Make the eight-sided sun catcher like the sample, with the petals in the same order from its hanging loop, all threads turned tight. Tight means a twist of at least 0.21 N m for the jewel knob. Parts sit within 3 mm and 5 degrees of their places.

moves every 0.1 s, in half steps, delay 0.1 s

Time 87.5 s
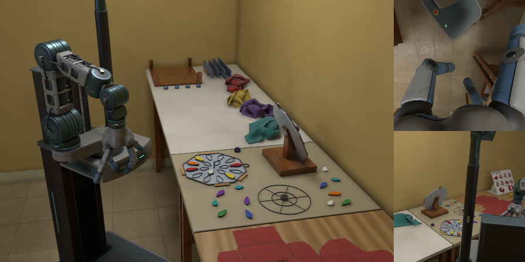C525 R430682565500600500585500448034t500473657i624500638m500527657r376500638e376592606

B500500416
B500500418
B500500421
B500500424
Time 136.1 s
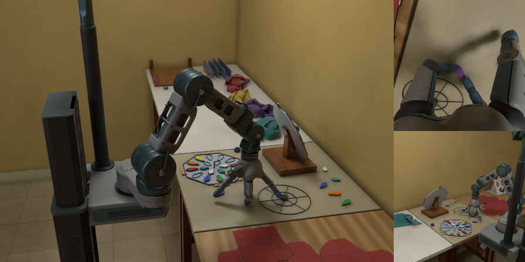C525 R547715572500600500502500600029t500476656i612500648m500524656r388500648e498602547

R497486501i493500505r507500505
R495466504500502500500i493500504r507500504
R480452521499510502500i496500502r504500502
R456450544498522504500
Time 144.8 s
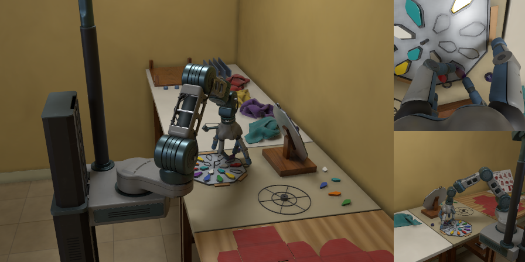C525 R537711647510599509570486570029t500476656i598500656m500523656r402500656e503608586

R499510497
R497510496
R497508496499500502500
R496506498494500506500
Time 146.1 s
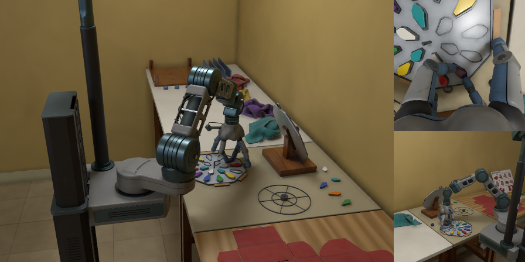C525 R536714647500600500570500571029t500476656i598500656m500524656r402500656e508611592

R500498500t500499500i512500493m500499500r488500493
R500492500t500496501i518500489m500504501r483500490
R501482498t500495501i519500488m500506501r478500485
R505464487499510502500i517500488
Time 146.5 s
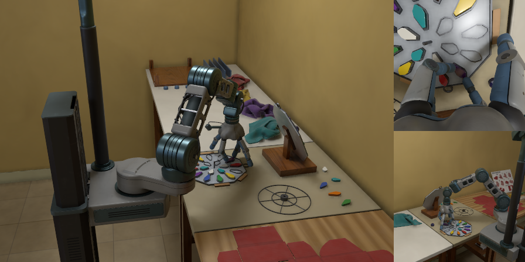C525 R536711647500600500571500571036t500472657i616500645m500527657r383500644e507611591

R515452467498524504500r490500491
R534460432499548506500t500499500e507486445
R552478399498572508500e512490427
R560492380495586509500i501500499
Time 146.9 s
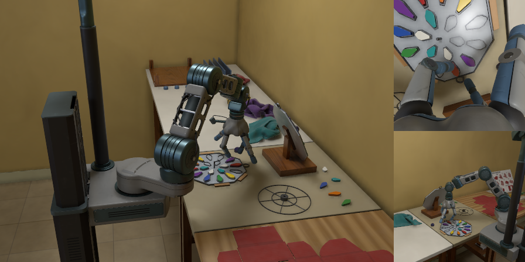C525 R544704631496600500593504537040t500471657i623500639m500529657r376500639e508608581

R561498378494588511500
R560500380493586510500
R561500378491586509500
R561500378489588508500
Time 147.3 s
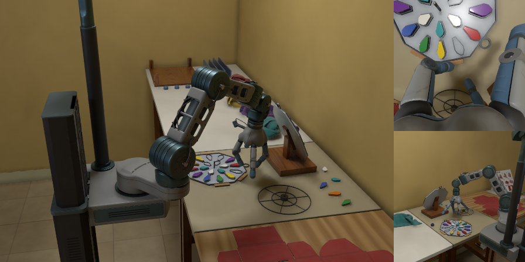C525 R555704609489599500598510483040t500471657i624500638m500529657r376500638e513606567

R562500381486588509500
R569500385486588509500
R580500393484588509500e553528465
R598502419482586508500e572546484
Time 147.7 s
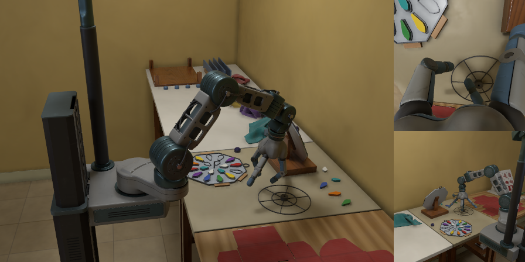C525 R570704585482598499567511427040t500471657i624500638m500529657r376500638e522609558

R616502449483580507500
R626502486484568505500
R623502512486556504500
R598506521489540503500
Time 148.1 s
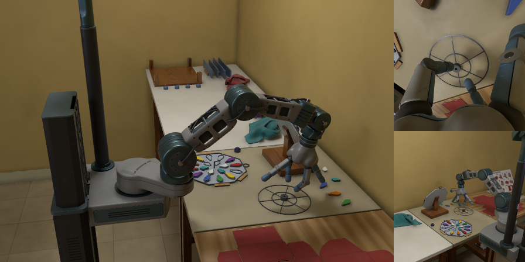C525 R597704579476597499518503402040t500471657i624500638m500529657r376500638e542623563

R569508519493526501500
R546506516496516500500
R526502511
hold
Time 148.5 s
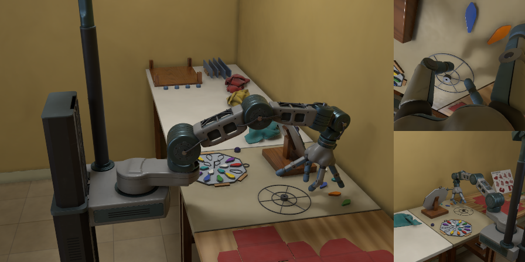C525 R604706582475597499507501400040t500471657i624500638m500529657r376500638e550632572

hold
R503498499498500499500
hold
hold
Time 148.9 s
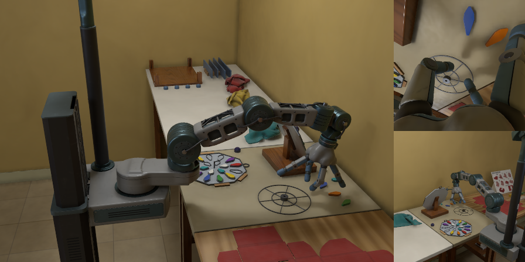C525 R605705582475597498507500400040t500471657i624500638m500529657r376500638e551633572

R482512499
R467526503e476474473
R466536495
R478536499
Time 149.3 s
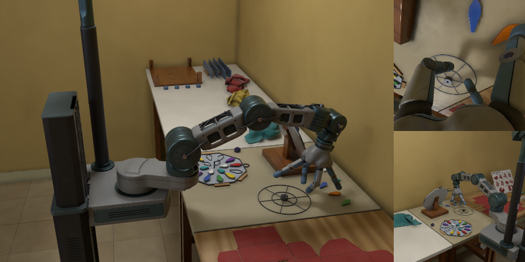C525 R599711581475597498507500400040t500471657i624500638m500529657r376500638e548630568

R479524500
R474508493i501500499
R467504489
R469502490i499500501
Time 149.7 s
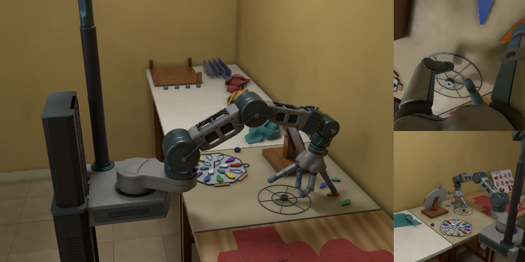C525 R594713580477597498508500400040t500471657i627500635m500529657r376500638e544626566

R480502494i498500502
hold
Ri497500503
Ri496500503
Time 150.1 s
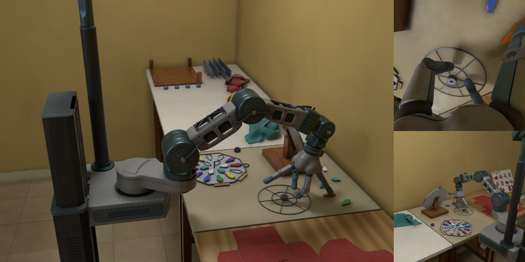C525 R593713580476597498507500400040t500471657i627500635m500529657r376500638e543624565

Ri496500504
R498498499t500495500i494500505m500505500
R498490499
R498482499i494500506
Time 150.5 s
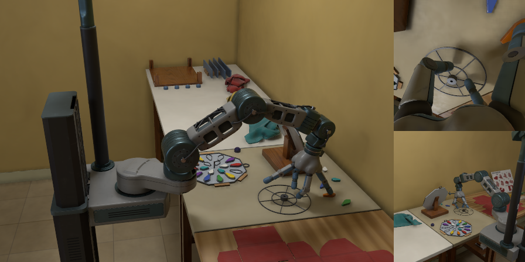C525 R593712579476597498507500400047t500467657i624500638m500533657r376500638e542624565

R500474500i494500505
R508470502503490499500i501500500
R519468503508470498500i503500497
R533474502513448493500
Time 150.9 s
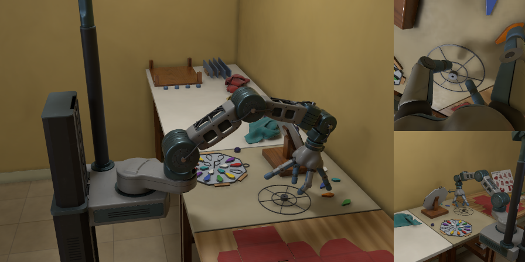C525 R595705580477597498521503402050t500466657i623500639m500534657r376500638e542623565

R546486502516428491500
R555494503517414489500e517544493
R559500504517408486500e523556492
R559500504514406487500e521564495
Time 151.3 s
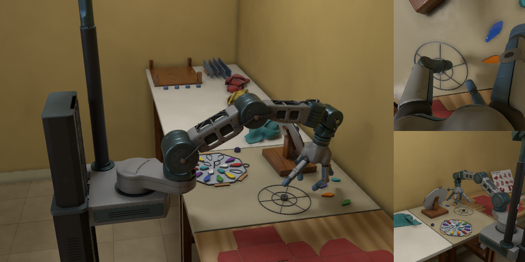C525 R605704581485599499568509428050t500466657i624500638m500534657r376500638e546631564

R557500503512406486500e525562500
R558502506509408487500e527568505
R559506504508408486500
R551516502505420487500
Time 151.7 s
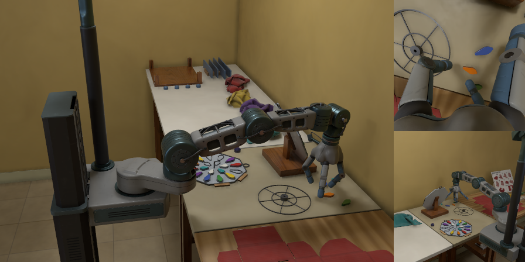C525 R619705581496600500600504495050t500466657i624500638m500534657r376500638e551644565

R538530502503440490500
R522530501501464494500
R511516501499484497500
hold
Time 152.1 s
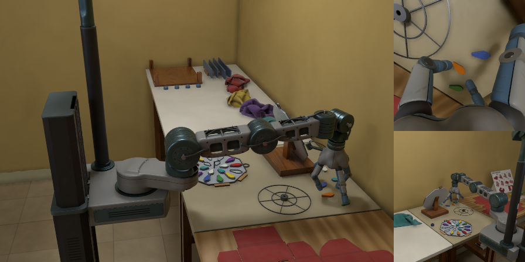C525 R623710582500600500598500518050t500466657i624500638m500534657r376500638e554653566

hold
hold
R498518499500498500500t500505500m500496500
R496534498500496500500
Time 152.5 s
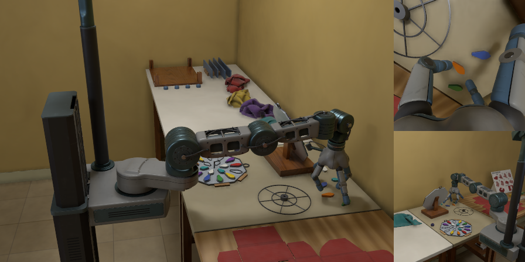C525 R623710582500600500598500518048t500467657i624500638m500534657r376500638e554654566

R497532496500496500500t500505500m500496500
R499516497t500505500m500496500
Rt500505500m500496500
Rt500505500m500496500
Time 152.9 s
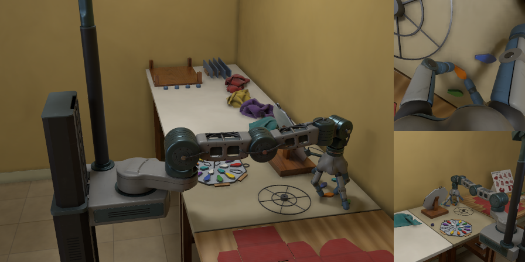C525 R623715581500600500598500520036t500474658i624500638m500529657r376500638e554659565

Rt500501499m500498499
Rt500503498i498500501m500494497r502500501
Rt500504498i495500504m500493497r505500504
Rt500506498i493500506m500491497r507500506
Ri493500505m500493498r507500505
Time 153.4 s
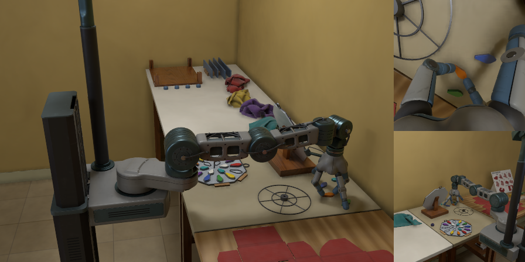C525 R623715581500600500598500520029t500477656i620500642m500525656r380500642e554659565

R500500500i493500505r507500505
R500498500i493500505r507500505
R497484501i493500505r507500505
R493464501i493500505r507500505
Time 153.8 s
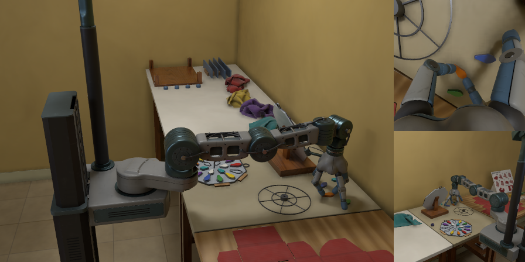C525 R623714581500600500598500520029t500477656i612500647m500524656r388500647e554657565

R471450503501504498500i493500504r507500504
R436452504500508500500i493500504r507500504
R405464512500514500500i492500504r508500504e444466452
R387482528501516498500e435478460
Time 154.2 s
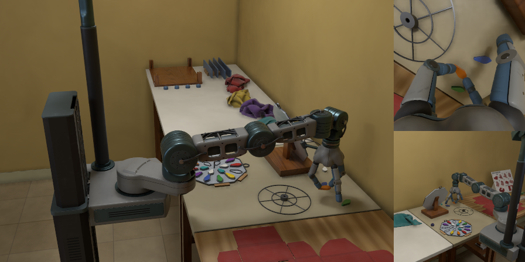C525 R611704583501600499599499514029t500477656i603500653m500524656r397500653e547650558

R384496547501516498500i494500503r506500503e426494481
R384502556501518498500e420504498
R386502564501518498500
R391502568499518497500
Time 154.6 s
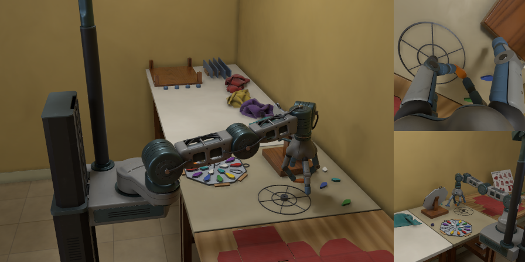C525 R591704592504600499600496503029t500477656i598500655m500524656r402500655e530652557

R393500572499518497500
R391502571500516496500
R391500571500516496500e434508535
R391502571500518496500e443502538
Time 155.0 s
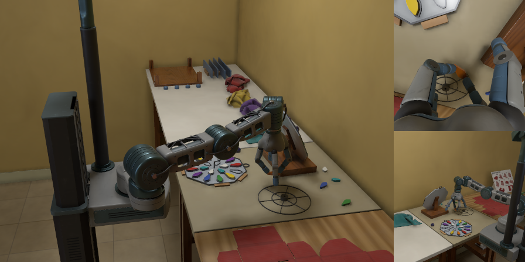C525 R568704606508600498599491491029t500477656i597500656m500524656r403500656e515655563

R396504571500518496500e453498541
R397510569500518496500e457506545
R411520559499514497500e468510542
R441536539498510499500
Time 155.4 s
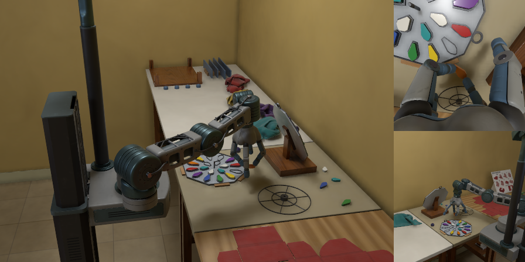C525 R547705620513599496597487479029t500477656i597500656m500524656r403500656e505657572

R469540520e512518525
R489524508500502500500e521508516
Re512496507
R498500499
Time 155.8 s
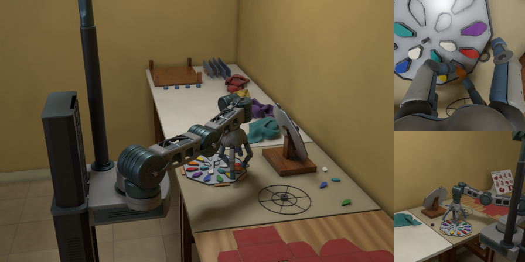C525 R541711624514599495596486476029t500477656i597500656m500524656r403500656e507660575

R498500499
hold
R500504500501498503500
R496508498
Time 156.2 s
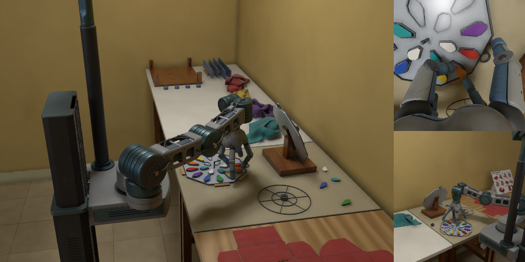C525 R541711624513599495596486476029t500477656i597500656m500524656r403500656e507660575

R496510500
R495506502499500502500
R496504503503498506500
R500504500505498512500
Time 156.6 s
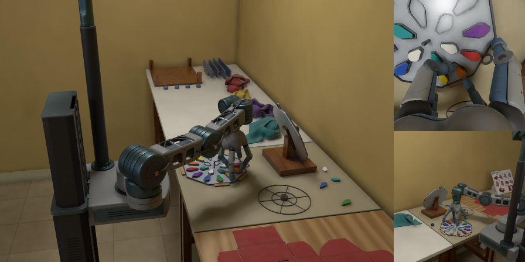C525 R540713624511599496597489477029t500477656i597500656m500524656r403500656e507660575

R502506496507500517500
R504506497507500517500
R503504499505500512500
hold
